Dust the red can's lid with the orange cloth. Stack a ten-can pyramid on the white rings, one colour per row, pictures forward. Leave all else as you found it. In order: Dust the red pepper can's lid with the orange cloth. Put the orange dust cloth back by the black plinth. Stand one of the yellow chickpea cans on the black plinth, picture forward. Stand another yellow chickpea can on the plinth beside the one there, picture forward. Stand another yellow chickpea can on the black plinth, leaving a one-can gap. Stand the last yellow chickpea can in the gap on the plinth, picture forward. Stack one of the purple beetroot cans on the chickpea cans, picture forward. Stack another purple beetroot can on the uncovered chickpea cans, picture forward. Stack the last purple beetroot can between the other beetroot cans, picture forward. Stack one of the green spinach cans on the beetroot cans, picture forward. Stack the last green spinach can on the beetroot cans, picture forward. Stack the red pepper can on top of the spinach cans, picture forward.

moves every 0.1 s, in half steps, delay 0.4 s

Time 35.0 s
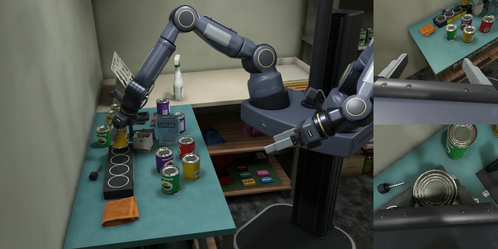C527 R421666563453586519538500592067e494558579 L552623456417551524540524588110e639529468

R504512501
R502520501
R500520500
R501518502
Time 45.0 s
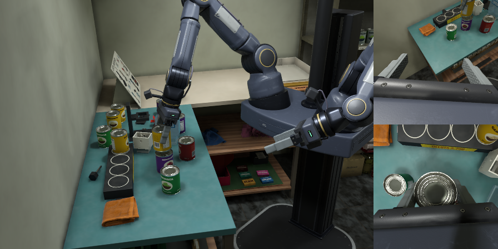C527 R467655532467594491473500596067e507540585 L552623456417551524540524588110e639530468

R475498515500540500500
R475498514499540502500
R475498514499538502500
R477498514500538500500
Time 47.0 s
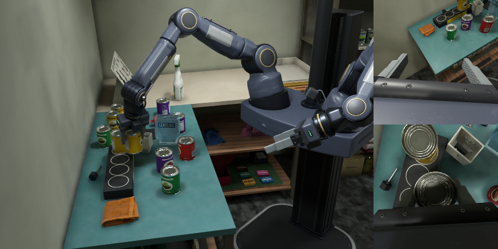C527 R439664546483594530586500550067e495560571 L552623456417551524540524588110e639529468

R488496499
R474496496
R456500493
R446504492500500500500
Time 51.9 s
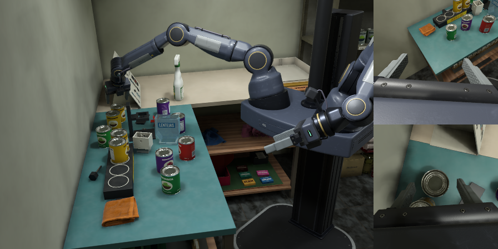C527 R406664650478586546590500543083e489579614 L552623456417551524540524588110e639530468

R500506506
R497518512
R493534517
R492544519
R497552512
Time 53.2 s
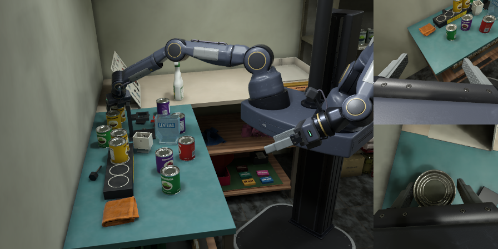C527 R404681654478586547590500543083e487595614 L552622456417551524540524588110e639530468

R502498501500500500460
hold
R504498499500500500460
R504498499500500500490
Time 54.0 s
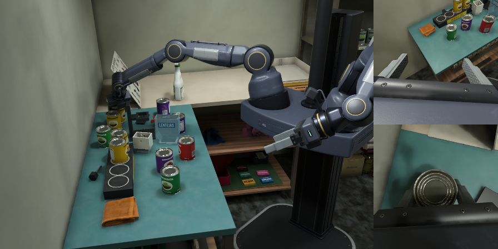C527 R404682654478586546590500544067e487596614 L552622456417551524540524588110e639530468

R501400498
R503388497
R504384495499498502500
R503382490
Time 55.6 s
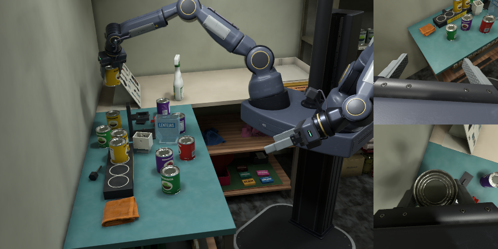C527 R409624626473586544585500552067e500552606 L552623456417551524540524588110e639530468

R521496385500492500500
R521498385500494500500
R523498386500494500500
R522496390500492500500
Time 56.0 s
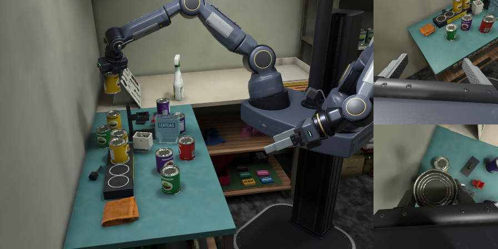C527 R413623602471586543583500556067e502547598 L552623456417551524540524588110e639530468

R522496390500492500500
R521496385498492499500
R521496387498492499500
R521496387499492502500
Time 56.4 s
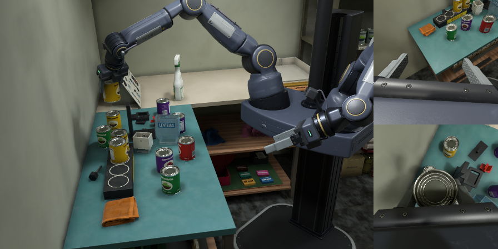C527 R417624578469586541580500560067e502547588 L552623456417551524540524588110e639530468

R523496388499494502500
R523496386500494500500
R522498390500492500500
R521502385500492500500
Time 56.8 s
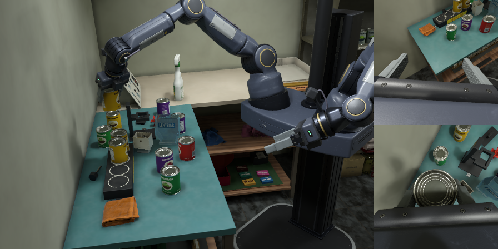C527 R421624555467586539576500565067e501549578 L552623456417551524540524588110e639530468

R520516396500492500500
R521538402500492500500
R515564421499494502500
R511586443499494502500
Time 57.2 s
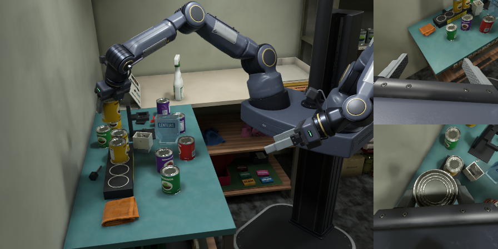C527 R425624531465586537573500569067e500554564 L552623456417551524540524588110e639530468

R508600465
R505606483500496500500
R504604493
R502592501
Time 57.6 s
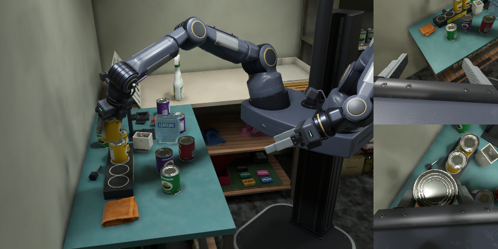C527 R428634511463586536569500572067e500565550 L552623456417551524540524588110e639530468

R502568501
R501550502
R502524501e505516491
hold
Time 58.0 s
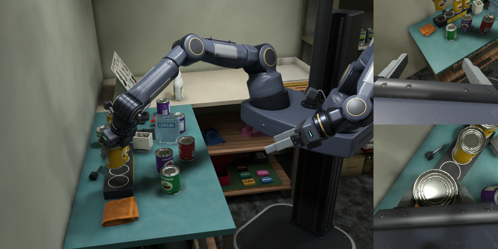C527 R429656507462586535568500574067e498577544 L552623456417551524540524588110e639530469

hold
hold
R501496502
R501500502
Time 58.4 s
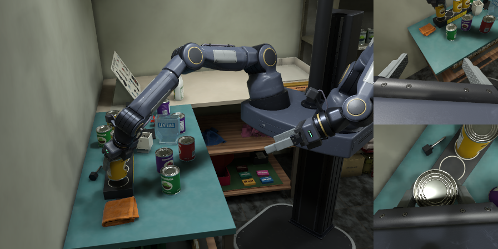C527 R429666507462586535568500574067e497584543 L552623456417551524540524588110e639530469

R501508502
R502518501
R502522501
R504520501
R501514502
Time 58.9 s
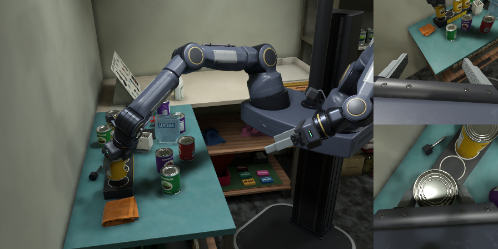C527 R429666507462586535568500574067e498584542 L552623456417551524540524588110e639530469

R501512502500498500516
hold
hold
hold
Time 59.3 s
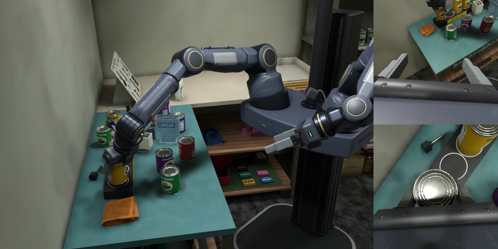C527 R429671507462586535568500574067e497587541 L552623456417551524540524588110e639530469

hold
hold
R501492502
R501480502
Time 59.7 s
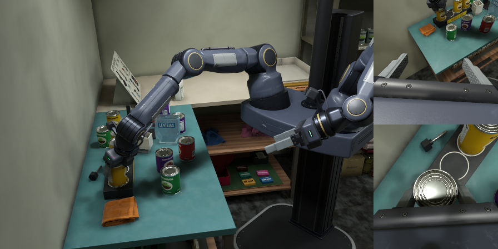C527 R429672508462586535567500574077e497588541 L552623456417551524540524588110e639530468

R502458501
R504438501
R500418506
R499406518
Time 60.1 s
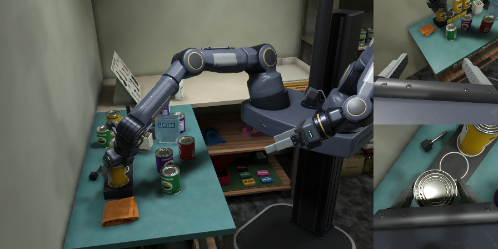C527 R429672508462586535567500574083e497588541 L552623456417551524540524588110e639530468

R495412538498500499500
R491432560499498498500
R484456581499498498500
R482478597497496497500
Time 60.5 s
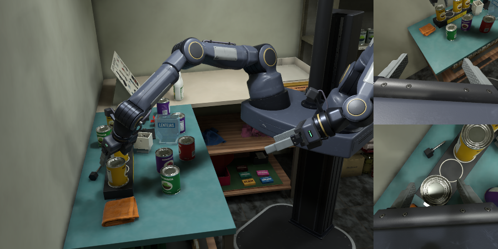C527 R429658508462586535567500574083e498580544 L552623456417551524540524588110e639530468

R478492608497494497500
R480498611497494495500
R480500611497494495500
R481500607497494497500
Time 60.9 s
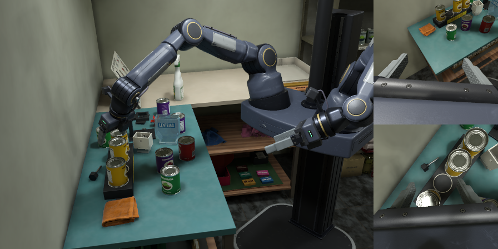C527 R426645521462586533566500575083e497566554 L552623456417551524540524588110e639530468

R480498609497494497500
R480498609495494494500
R480500609495494494500
R480500609497494495500
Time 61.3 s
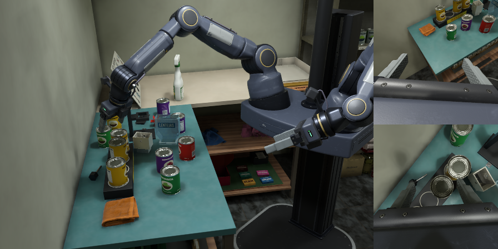C527 R422645544463588529562500578083e496558571 L552623456417551524540524588110e639530468

R480498609497494497500
R481498607497494497500
R481498607497494495500
R480498609497494495500
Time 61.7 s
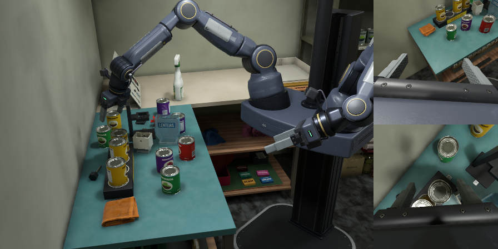C527 R417646567465590525559500581083e496554586 L552623456417551524540524588110e639530468

R480498604497494497500
R481498607497494497500
R483504608497494495500
R481510605499494496500
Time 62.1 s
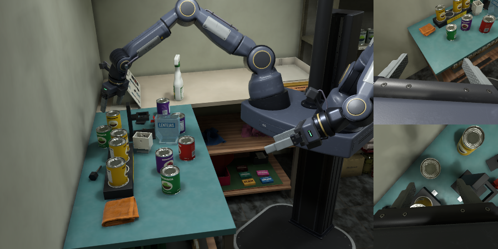C527 R413645589467592522555500584083e497554600 L552622456417551524540524588110e639530468

R481526599499494498500
R485546587
R490562568498498499500
R494568542
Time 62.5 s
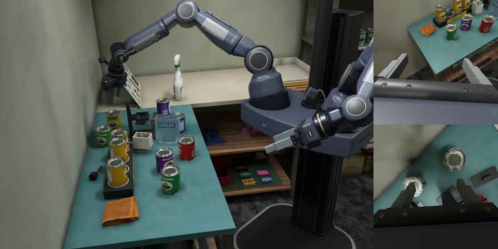C527 R409646612469593518551500586083e498558611 L552622456417551524540524588110e639530468

R498558520500498500500
R502542507
R501524502e490514491
Re495504490
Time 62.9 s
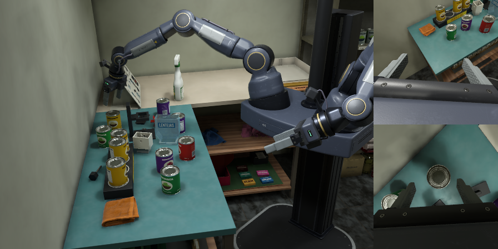C527 R405657628470594516549500587083e495569620 L552622456417551524540524588110e639530468

hold
hold
hold
R499508502
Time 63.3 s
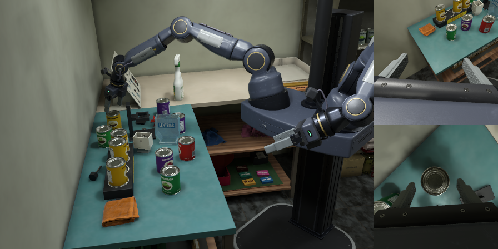C527 R405665630470594516548500588083e493575620 L552623456417551524540524588110e639530468

R494520505
R492536506
R489546507
R494552505
R499550502
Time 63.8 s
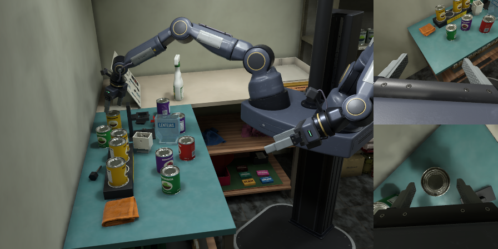C527 R404667630470594516548500588083e493576620 L552622456417551524540524588110e639530468

R502536499
R502526499
hold
hold
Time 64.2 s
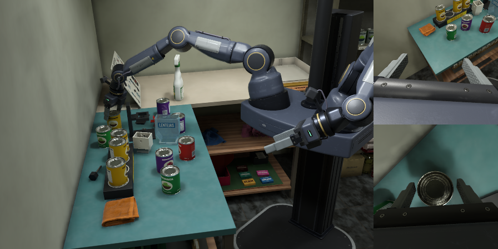C527 R402677631470594516548500588083e490585620 L552623456417551524540524588110e639530468

R502496501
R504498501500500500460
R502498501500500500460
R502498499500500500460
